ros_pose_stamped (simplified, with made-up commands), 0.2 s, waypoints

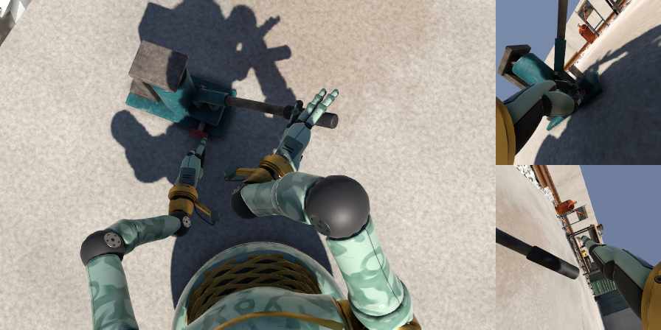R 379 -187 305, 10 -58 -81, 69 -55 48, 25, tips 47 87 63, 22 121 81, 3 129 86. L 429 53 34, 39 -14 -91, -86 30 -41, 0, tips 28 -66 79, 28 -87 103, 4 -33 54. Camera 271 -35 1093, 10 -3 -99, -25 -97 0
right_pose: {position: {x: 0.3791, y: -0.1867, z: 0.3046}, orientation: {x: 0.877, y: 0.368, z: -0.072, w: 0.301}}
right_gripper: {position: 0.0251}
right_thumb: {thumb_x: 0.0467, thumb_y: 0.0871, thumb_z: 0.0629}
right_index: {index_x: 0.0222, index_y: 0.1210, index_z: 0.0812}
right_middle: {middle_x: 0.0032, middle_y: 0.1287, middle_z: 0.0857}
left_pose: {position: {x: 0.4294, y: 0.0529, z: 0.0343}, orientation: {x: -0.566, y: 0.797, z: -0.174, w: 0.121}}
left_gripper: {position: 0.0000}
left_thumb: {thumb_x: 0.0275, thumb_y: -0.0658, thumb_z: 0.0793}
left_index: {index_x: 0.0280, index_y: -0.0875, index_z: 0.1032}
left_middle: {middle_x: 0.0045, middle_y: -0.0333, middle_z: 0.0541}

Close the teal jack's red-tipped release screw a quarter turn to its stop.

right_pose: {position: {x: 0.3790, y: -0.1867, z: 0.3050}, orientation: {x: 0.877, y: 0.368, z: -0.071, w: 0.301}}
right_gripper: {position: 0.0253}
right_thumb: {thumb_x: 0.0471, thumb_y: 0.0867, thumb_z: 0.0628}
right_index: {index_x: 0.0225, index_y: 0.1204, index_z: 0.0813}
right_middle: {middle_x: 0.0032, middle_y: 0.1288, middle_z: 0.0855}
left_pose: {position: {x: 0.4260, y: 0.0652, z: 0.0691}, orientation: {x: -0.565, y: 0.798, z: -0.171, w: 0.121}}
left_thumb: {thumb_x: 0.0278, thumb_y: -0.0662, thumb_z: 0.0793}
left_index: {index_x: 0.0250, index_y: -0.0869, index_z: 0.1035}
left_middle: {middle_x: 0.0044, middle_y: -0.0333, middle_z: 0.0540}
